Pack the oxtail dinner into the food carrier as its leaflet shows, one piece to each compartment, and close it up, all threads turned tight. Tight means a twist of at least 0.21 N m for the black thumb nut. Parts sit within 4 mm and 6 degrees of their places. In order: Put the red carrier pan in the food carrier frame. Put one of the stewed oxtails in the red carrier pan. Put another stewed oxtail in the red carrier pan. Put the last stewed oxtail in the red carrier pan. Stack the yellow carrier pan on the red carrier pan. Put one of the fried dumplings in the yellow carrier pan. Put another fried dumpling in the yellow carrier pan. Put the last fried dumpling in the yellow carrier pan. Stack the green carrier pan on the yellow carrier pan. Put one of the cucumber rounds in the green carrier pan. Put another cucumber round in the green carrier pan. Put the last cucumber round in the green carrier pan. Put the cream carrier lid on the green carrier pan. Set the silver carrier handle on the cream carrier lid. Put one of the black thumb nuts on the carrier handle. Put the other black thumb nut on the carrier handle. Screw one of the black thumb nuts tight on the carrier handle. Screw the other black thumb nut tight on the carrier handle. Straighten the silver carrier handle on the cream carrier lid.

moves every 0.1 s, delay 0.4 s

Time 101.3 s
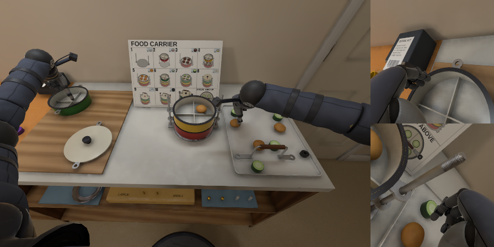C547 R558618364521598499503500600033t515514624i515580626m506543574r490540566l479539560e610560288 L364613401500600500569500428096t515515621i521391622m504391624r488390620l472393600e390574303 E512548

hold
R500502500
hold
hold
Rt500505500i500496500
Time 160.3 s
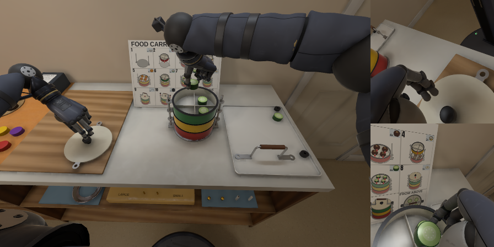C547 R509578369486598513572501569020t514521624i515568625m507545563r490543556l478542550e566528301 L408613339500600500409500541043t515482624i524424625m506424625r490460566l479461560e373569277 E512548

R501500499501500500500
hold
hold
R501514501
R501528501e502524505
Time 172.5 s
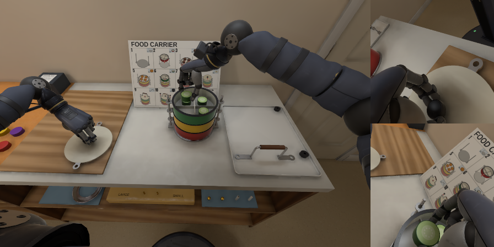C547 R505583357484598485430500572021t516521624i516568625m507545563r490543556l478542551e592552299 L407623339500600499409500541021t515471624i523435625m507435624r490460559l479460553e373572277 E512548

R500529500
R500519499e501508499
R501509499e501500500 Lr499498499l500499500
Re501498500
hold
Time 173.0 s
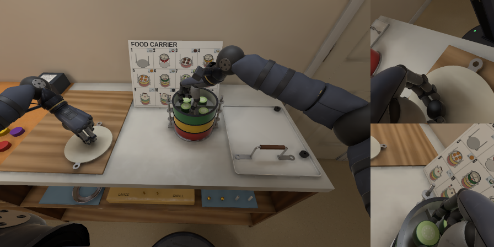C547 R504599358484598485430500572021t516521624i516568625m507545563r490543556l478542551e592560299 L407623339500600499409500541021t515471624i523435625m506435624r490459557l478459551e373572277 E512548

R500499500
Rt501511498i501490497 L501498499500499500500
Rt500504499i500496499 L502487499500495500500
Rt500499500i500501500 L505474499500491500500
Rt500498500i500502500 L513464496501486500500
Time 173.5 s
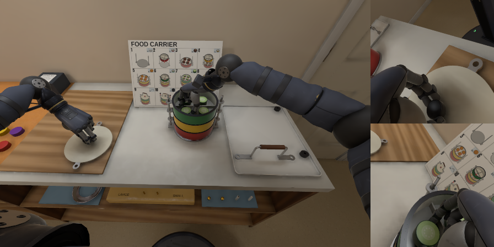C547 R505602357484598485430500572021t516521624i516568625m507545563r490543556l478542551e592561299 L407623339500600499409500541021t515471624i523435625m506435624r489457556l478458551e373572277 E512548

Rt500497500i500503500 L523460491501483500500
Rt500496500i500504500 L533464488500482500500
Rt500496500i500506500m500499505r500498503l501498503 L541471486500481499500
Rt500499500i500504500m500498507r500499503l500499503 L545477486500481499500
Rt500501500m500498507r500498506l500498505 L547481487500481499500
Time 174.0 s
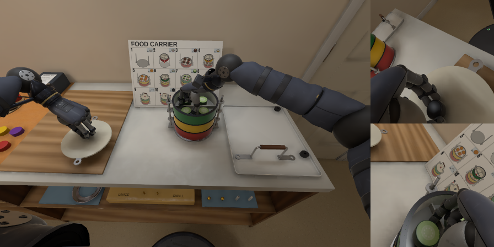C547 R505602357484598485430500572024t515519624i515571625m507545563r490543556l478542551e593561299 L412611338500600500403500526021t515471624i523435625m506435624r489457556l478458551e371564273 E512548

R500500500m500500506l500499503 L548482489500481499500
R500498500r500500502 L547482492500482499500e501497502
R501491500500503499500m499500503r500500502l501500502 L542484496501484499500
R502482499501505498500r500500502 L536486500501485499500e504494511
R506477497501507498500m500500501 L535486502500486499500e510471514
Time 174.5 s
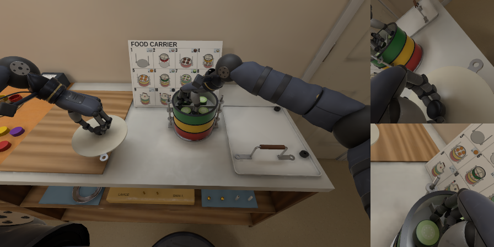C547 R505602357484598485430500572028t515516624i515576625m507543570r490541561l478540556e592561299 L434598331499600500400499492021t515471624i523435625m506435624r489457556l478458551e369541266 E512548

R519472490501510497500r500500502l500500502 L540484506500485499500e522445519
R534471484501513497500 L546482510501483499500
R545482480502515496500 L549482513501481500500
R550496477502516496500 L548482517501481500500
R551504476501515496500r500499501 L545483523501482499500e557450522
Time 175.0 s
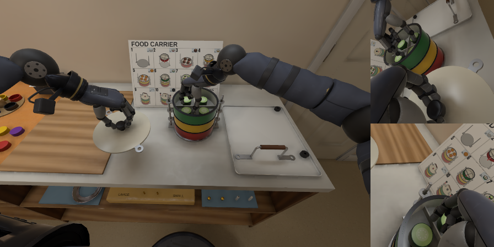C547 R507594356486598487437501578028t515517624i515577625m506543574r490541564l479540558e594556298 L455590330500600500407500463021t515471624i523435625m506435624r489457556l478458551e372534270 E512548

R550506476501515495500 L542484527501482499500e551467522
R549506477501515495500 L539485529501481499500e547478523
R549506477501515495500 L538485531501481499500e540490526
R550506477501515495500 L539484531501481499500e528508534
R550507477501515496500 L539485531501482499500e518526543
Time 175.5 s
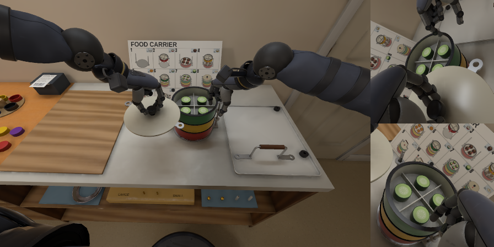C547 R531589345490599494461502592028t515517624i515577625m506543574r490540566l478540560e612549286 L479581339499600500424499435021t515471624i523435625m506435624r489457556l478458551e398500283 E512548

R549507478501514496500 L535489530501484500500e514539548
R547508479501513495500 L531495528501486500500e514551550
R544514480500510496500 L527505523501492499500e512558546
R539521481500506498500 L521514517e509562538
R526523487 L511518510e504541521
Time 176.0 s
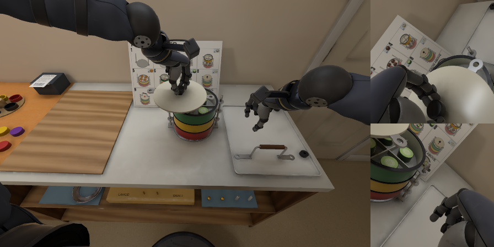C547 R559592333496600499489501599028t515517624i515577625m506543574r490540566l478540560e629549266 L501574355500600500450500413021t515471624i523435625m506435624r489457556l478458551e416500300 E512548

R511519494 L502517503500500499500
R502511498 L500509500
L499503499
hold
hold
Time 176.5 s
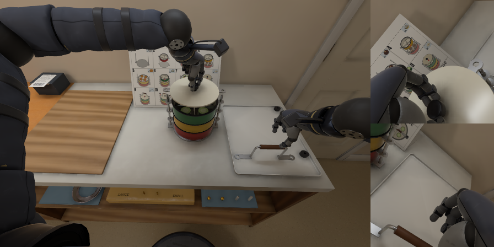C547 R578602324500600500502500600028t515517624i515577625m506543574r490540566l478540560e638553245 L511579364500600501460501409021t515471624i523435625m506435624r489457556l478458551e422527321 E512548

hold
hold
hold
R499499500
hold
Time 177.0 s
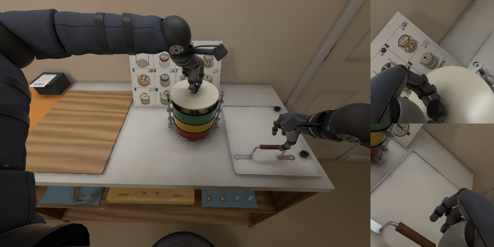C547 R579604324501600500502500600028t515517624i515577625m506543574r490540566l478540560e638554244 L512581364500600501460501409021t515471624i523435625m506435624r489457556l478458551e422528321 E512548

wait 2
Rt500498501i500503501m500500503
Rt499490502i502512502m499503518
Rt499481501i505520501m498519539
Rt500476498i507523498m499551545
Rt501482497i507516497m501553531
Ri504508498m502538509
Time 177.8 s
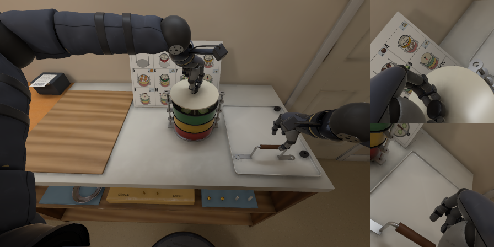C547 R578603324501600500502500600031t515515625i515579626m506543577r490540566l478540560e638554245 L512581364500600501459501409021t515471624i523435625m506435624r489457556l478458551e422528321 E512548

Rt500496499m501519500
hold
hold
hold
hold
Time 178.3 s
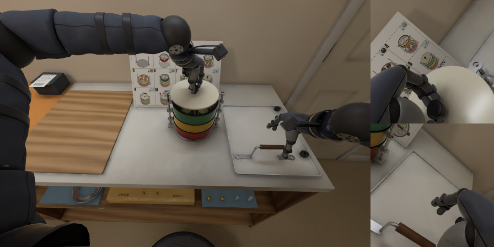C547 R578603324501600500502500600096t515489623i524605625m506600626r490540566l478540560e638554245 L512581364500600501459501409021t515471624i523435625m506435624r489457556l478458551e422528321 E512548

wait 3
R499500501 L498499500 B500500499
R497500502500499500500 L496499500500499500500 B500500495
R496500502 L495499500 B500500490
R496499502500499500500 L495500500500499500500 B500500486
R497500503500499500500 L495499500500499500500 B500500485
R496500503500499500500 L493499500500499500500 B500500486
R494500503500498500500 L492500500500498500500 B500500491
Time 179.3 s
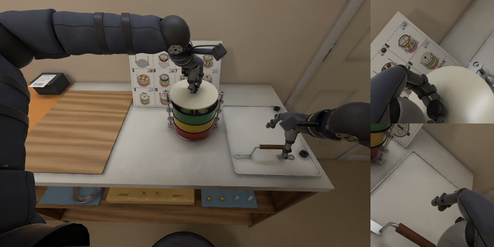C547 R578603324501600500501500600096t515488623i524606624m506606626r490540566l478540560e638554245 L511581364501600501460501408021t515471624i523435625m506435624r489457556l478458551e422528321 E512548

R493499504 L491500500500498500500
R492499505500498500500 L489499500500498500500
R493500504 L491499500
R495500503 L494499500500499500500
hold
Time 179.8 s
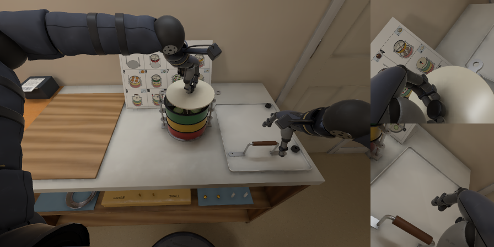C547 R575603326501600500499500600096t515488623i524606624m506606626r490540566l478540560e637554248 L507581365501600501462501407021t515471624i523435625m506435624r489457556l478458551e419528320 E512548

hold
Rt500501501i500496501m500499500
Rt500510501i500488501m500490500 L501501500
Rt500511502i500486501m500489500 L502502500500499500500e503496500
Rt500513501i500489500m500489500 L502503500e504493499
